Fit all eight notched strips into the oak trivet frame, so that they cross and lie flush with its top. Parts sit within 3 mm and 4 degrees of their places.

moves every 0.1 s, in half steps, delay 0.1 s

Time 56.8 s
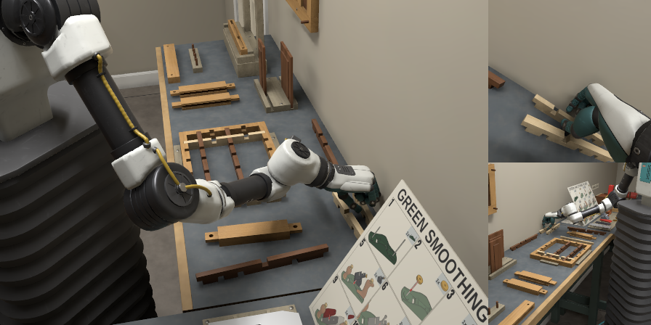C533 R553692494534594505593465513007t515531624i515563625m506543574r490540566l479539559e455637437

hold
hold
hold
hold
R498498500
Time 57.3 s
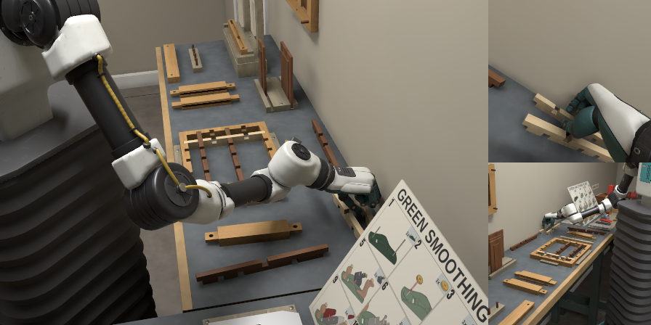C533 R553693494534594505593465513007t515531624i515563625m506543574r490540566l479539559e455637437

hold
hold
Rt500504500i501495500
hold
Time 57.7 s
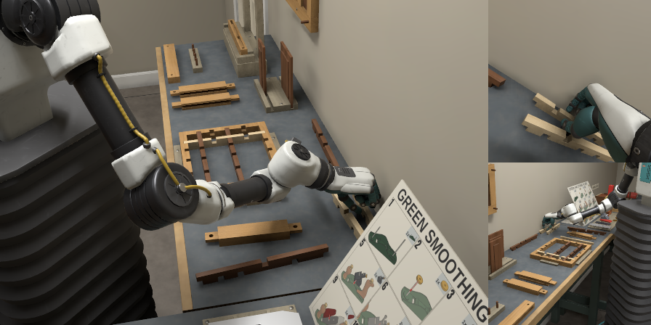C533 R553693494534594505593465513005t515532624i515562625m506543574r490540566l479539559e455637437

Rt500504500i501495500
Rt500501499i500498499
Rt500506498i500494498m500500499r500500499l500500499
Rt501511496i502490496m500500497r500500497l500500497
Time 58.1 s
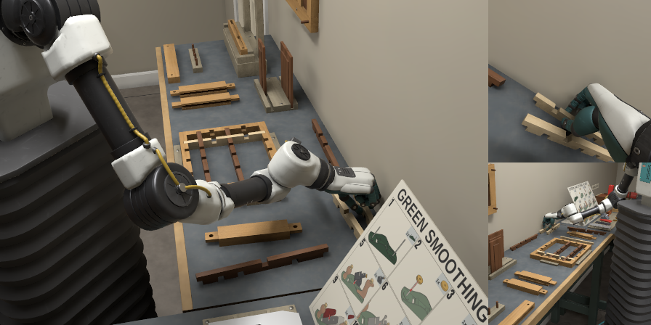C533 R553693494534594505593465513002t515534624i516558625m506543574r490540566l479539559e455637437

R498496502t501512496i502489496l501500497
R498488502m500500497r500500497
R496476503m500500497r500500497l501501498
R495456505500504500500m500500497l500500498
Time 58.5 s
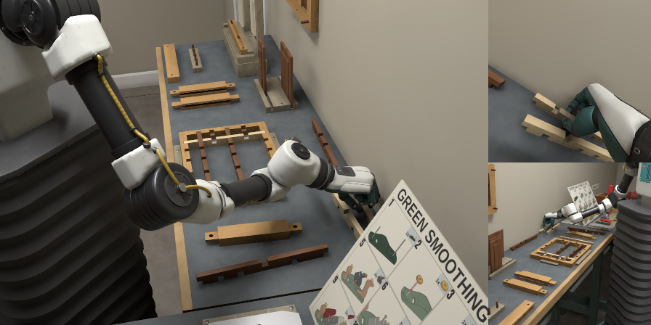C533 R553691494534594505593465513000t515535624i516557625m506544570r491540562l479540556e455636436

R487442508498510502500m500500497r500500497l500500498
R467450521499526506500m500500497l500500498
R444468532497544508500m500500497r499500497l500501498
R418484548498564512500
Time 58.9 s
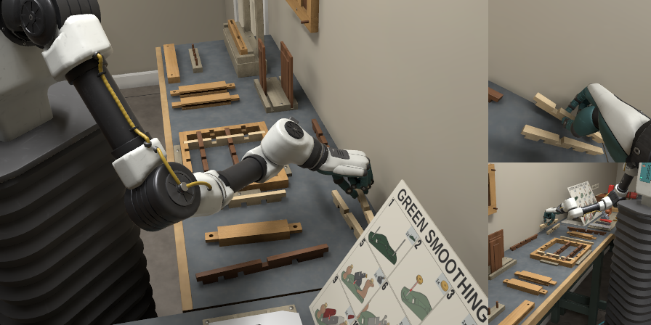C533 R546682497531595499595469497001t515535624i516557625m507544566r490540559l479540553e453639439

R401492556498578516500m500500497r500501498l500501498
R392498563502584518500
R393498561504584518500
R408498551504574516500m500501499r499502499l500501499
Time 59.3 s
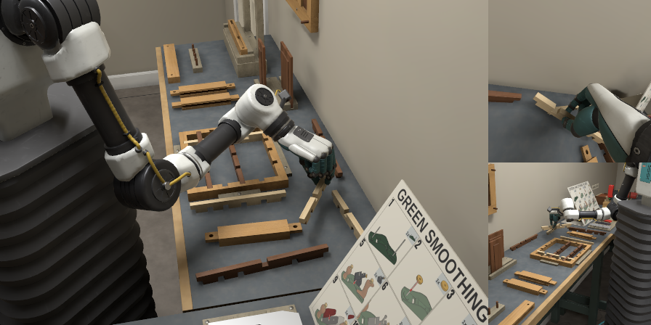C533 R525682508516598487582480446001t515535624i516557625m507544563r491541557l479541551e442650471

R425496541504560514500
R451496527503538508500
R474496514501520504500
R489498506500508502500
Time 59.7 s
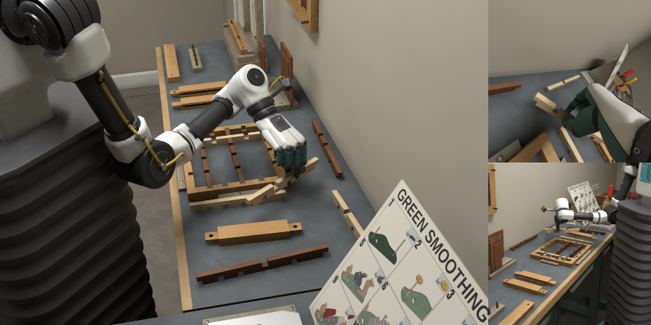C533 R514682514505599486563486423001t515535624i516557625m507545563r490542556l478542550e439650484

hold
hold
hold
hold
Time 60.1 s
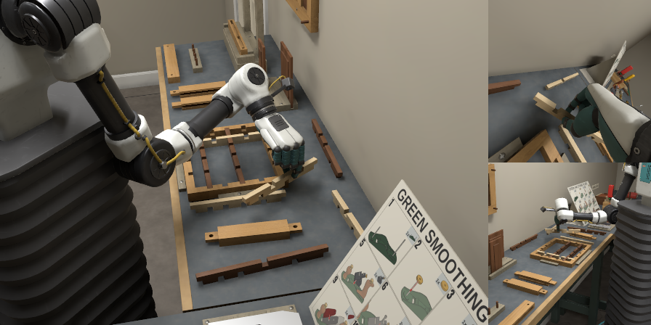C533 R514682514505599486562486423001t515535624i516557625m507545563r490542556l478542550e439650485

hold
R496498499
hold
hold
hold
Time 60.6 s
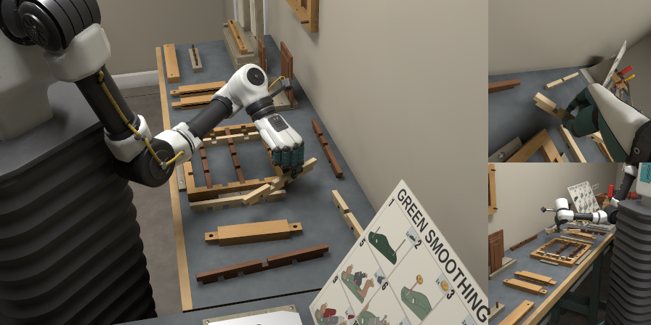C533 R514682514505599486562486423001t515535624i516557625m507545563r490542556l478542550e439650485

B502502497
B508511489
B517522478
B527533467
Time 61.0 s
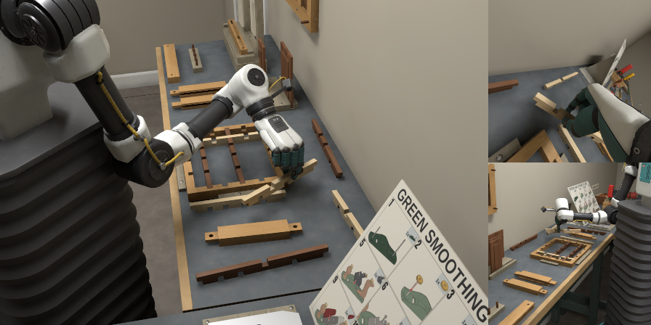C533 R513682514504599487560487421001t515535624i516557625m507545563r490542556l478542550e437650488

B534541458
B538547453
B539548452
Rt502511497r500501500 B537545455
